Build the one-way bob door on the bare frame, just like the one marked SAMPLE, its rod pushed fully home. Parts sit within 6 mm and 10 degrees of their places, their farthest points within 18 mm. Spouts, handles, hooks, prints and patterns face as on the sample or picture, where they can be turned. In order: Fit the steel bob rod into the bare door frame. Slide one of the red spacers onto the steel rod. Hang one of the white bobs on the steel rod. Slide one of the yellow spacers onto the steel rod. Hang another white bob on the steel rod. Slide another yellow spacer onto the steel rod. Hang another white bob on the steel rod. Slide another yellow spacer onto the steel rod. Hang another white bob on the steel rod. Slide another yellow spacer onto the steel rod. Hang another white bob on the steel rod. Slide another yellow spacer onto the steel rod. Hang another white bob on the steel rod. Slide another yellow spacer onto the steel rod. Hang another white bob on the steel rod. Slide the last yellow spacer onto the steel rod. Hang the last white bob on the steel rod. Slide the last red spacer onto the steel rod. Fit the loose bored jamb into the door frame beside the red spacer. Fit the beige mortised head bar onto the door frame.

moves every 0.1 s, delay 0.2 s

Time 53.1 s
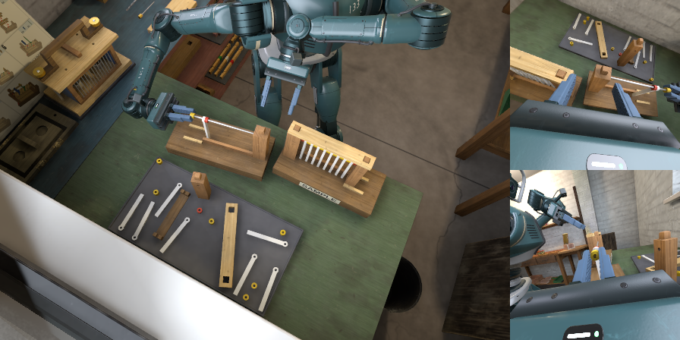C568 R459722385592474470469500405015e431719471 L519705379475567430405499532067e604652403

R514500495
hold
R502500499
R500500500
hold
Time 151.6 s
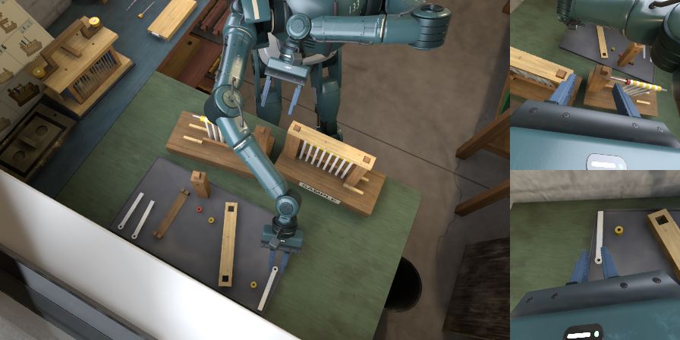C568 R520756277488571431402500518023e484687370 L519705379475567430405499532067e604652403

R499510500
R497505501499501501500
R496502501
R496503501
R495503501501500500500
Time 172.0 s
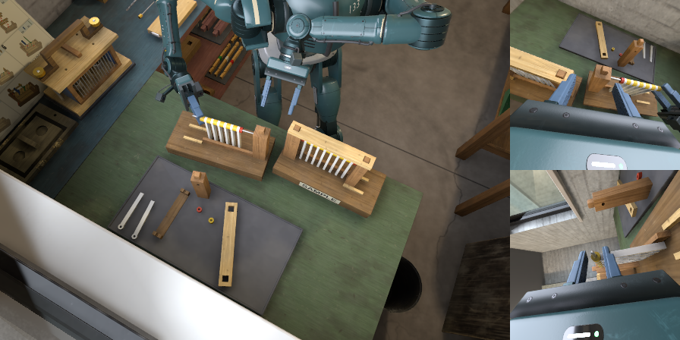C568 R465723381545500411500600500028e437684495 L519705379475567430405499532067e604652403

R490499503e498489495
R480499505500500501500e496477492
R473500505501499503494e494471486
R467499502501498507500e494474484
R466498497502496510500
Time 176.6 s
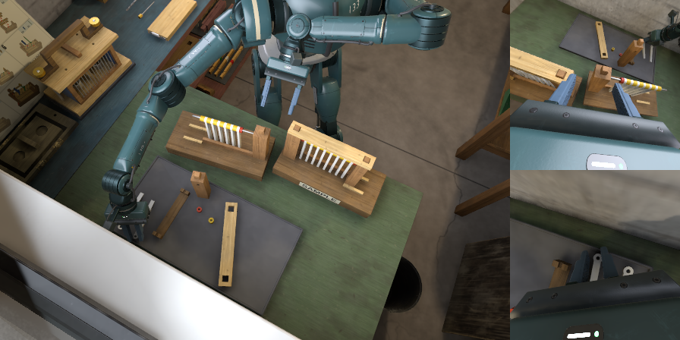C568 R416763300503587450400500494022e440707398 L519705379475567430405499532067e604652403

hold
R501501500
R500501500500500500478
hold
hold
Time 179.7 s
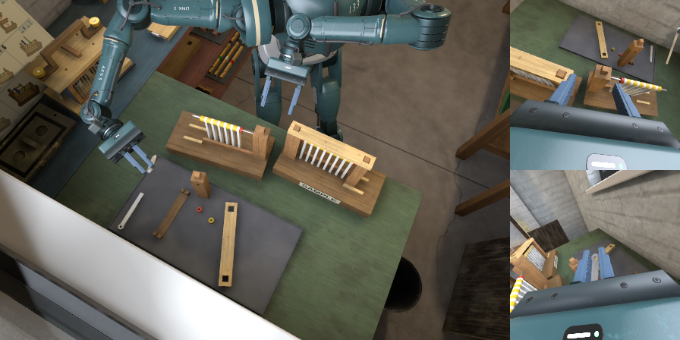C568 R435711337572510431431511429015e421674439 L519705379475567430405499532067e604652403

R511504537487489492500
R511504537487489492500
R512505537486489493500
R512505538486489493500
R512505538487489492500
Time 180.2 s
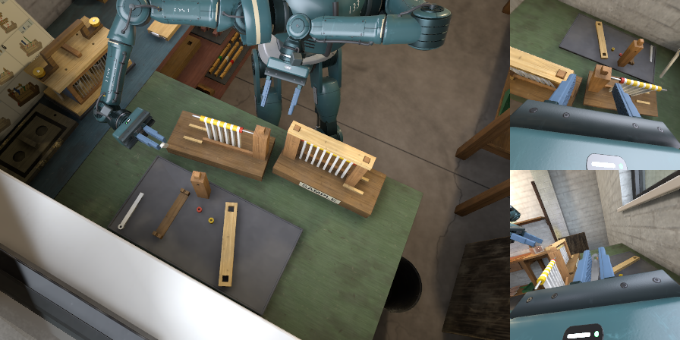C568 R441712357583482447446501416015e421676441 L519705379475567430405499532067e604652403

R512506537487489492500
R513507535487489493500
R514507529488490494500
R515507523490491494500
R512505515493494496500e499510497
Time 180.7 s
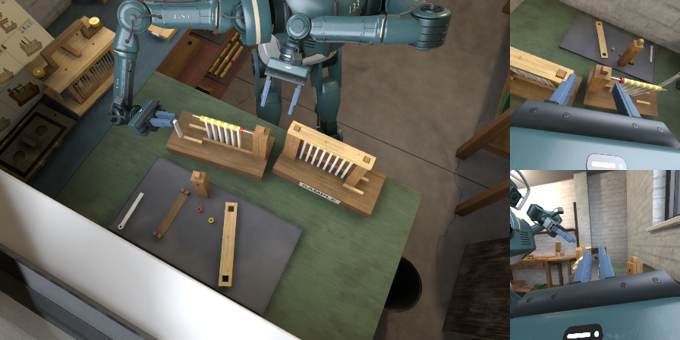C568 R447715378586459471462485409015e421680439 L519705379475567430405499532067e604652403

R508504507496496498500e498511503
R504502503498498499500
R502501501499499500500
hold
R500500500
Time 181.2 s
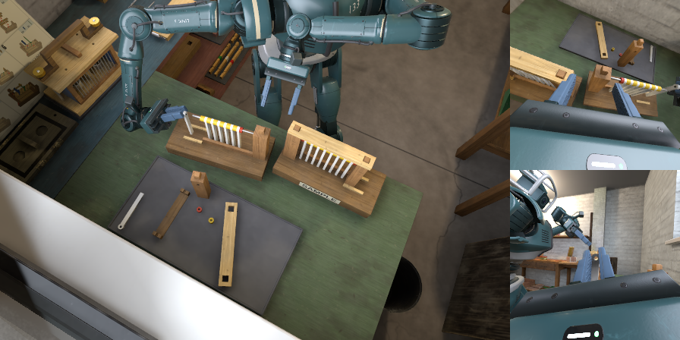C568 R452717385585450485470476408015e421685437 L519705379475567430405499532067e604652403

hold
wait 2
R502504502499500500500
R504508504e499504500
R506509504499500500500e499506500
R508508503498500501500
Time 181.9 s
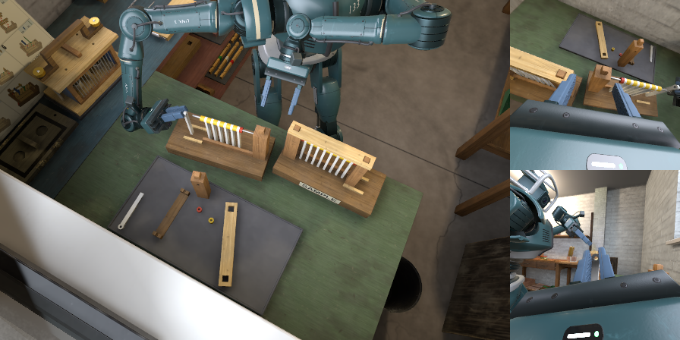C568 R453718385586451486470475408015e421685437 L519705379475567430405499532067e604652403

R510505500
R512502497
R517500494
R520499493
R519499494
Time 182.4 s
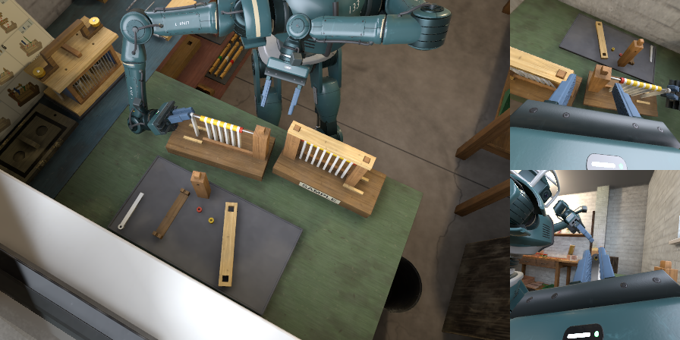C568 R458721386586451487471474408015e421687436 L519705379475567430405499532067e604652403

R514500496
R507500497
R502500499
hold
hold
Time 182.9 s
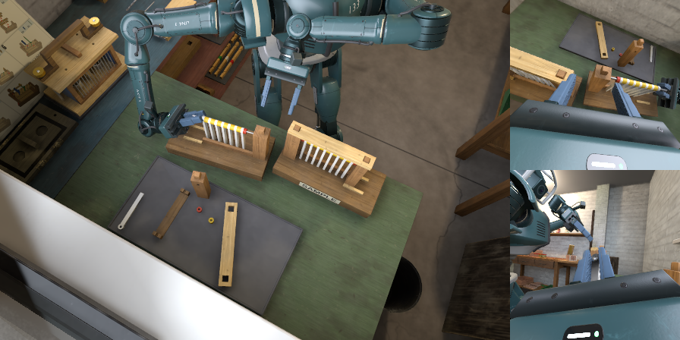C568 R466721383586451487471473408015e421687436 L519705379475567430405499532067e604652403

R500500500500500500514
hold
hold
hold
R499500500
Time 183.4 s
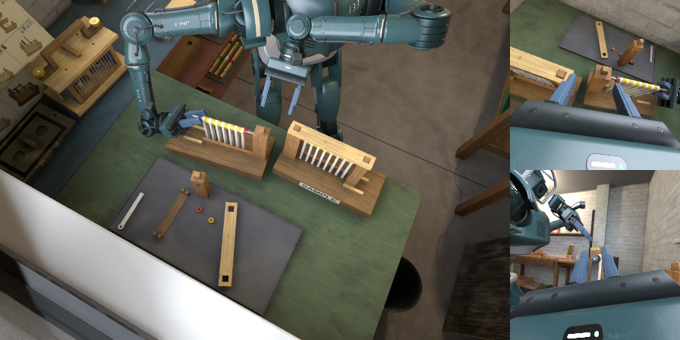C568 R466721383586451487471473408028e421687436 L519705379475567430405499532067e604652403

R495500502
R490500504
R482497506500500501500
R475492508501500502500
R473483509502500506500
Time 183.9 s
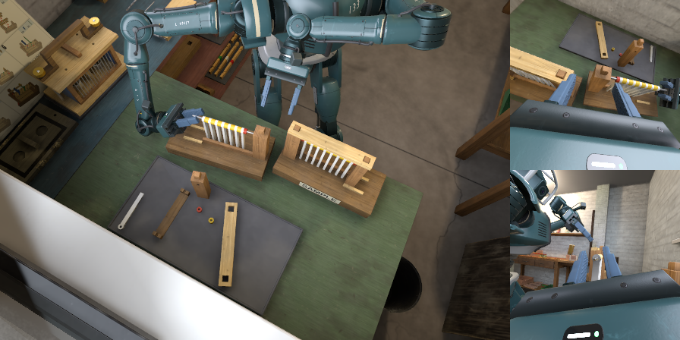C568 R463721384586451487471473408029e421687436 L519705379475567430405499532067e604652403

R476474508503500509500
R483468502504500512500
R490470493505501514500
R499479480505501515500
R506490468505500515500
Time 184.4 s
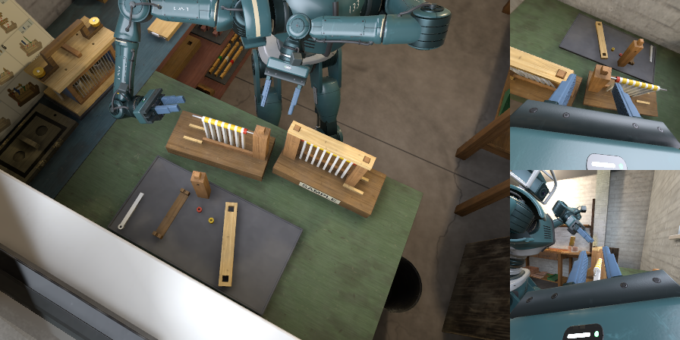C568 R451708387593466484475474407029e420680448 L519705379475567430405499532067e604652403

R512501458505500515500
R516508452505501515500
R517509449505501515500
R517509449506501515500
R517510449506501516500
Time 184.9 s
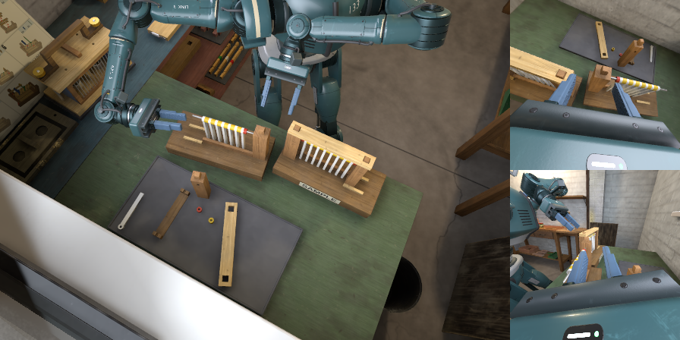C568 R456707366598496482482476405029e420679445 L519705379475567430405499532067e604652403

R517510449505501516500
R517510449505500515500
R516510449505500515500
R516510449505501516500e518513451
R516510450505501516500
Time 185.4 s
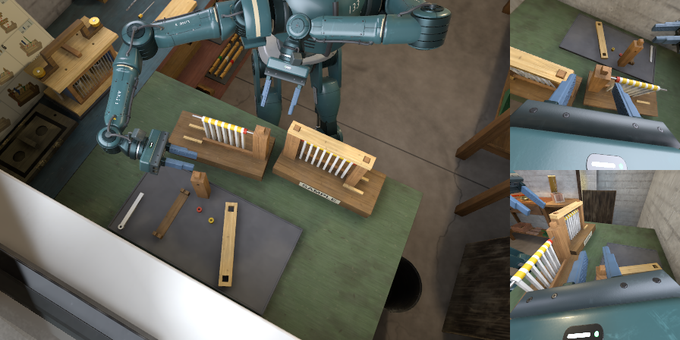C568 R465712339595526484488482402029e423688425 L519705379475567430405499532067e604652403

R516509450505501516500
R516512451505500516500
R514515457505500516500
R511521467506500516500
R505530483505500516500
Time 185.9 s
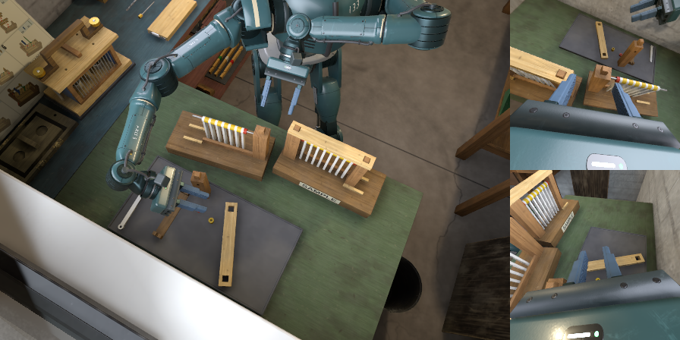C568 R474717312583554487492488401029e438692397 L519705379475567430405499532067e604652403

R500539497505500516500
R496547509505501516500
R495550516505500516500
R493547517504500514500
R494539515504500512500
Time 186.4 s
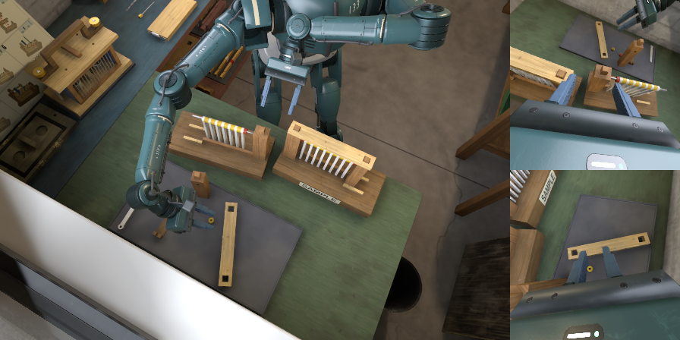C568 R475737308564577493494496400029e449692387 L519705379475567430405499532067e604652403

R496527511503500508500
R498516506502500505500
R499507502
hold
hold
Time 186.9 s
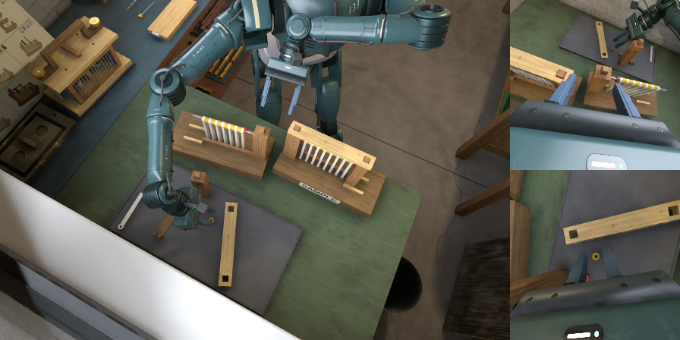C568 R472753314550586497495500400029e444696391 L519705379475567430405499532067e604652403

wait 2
R500504501
R500509501
R500516501
R500520501
R500518501
R500512501
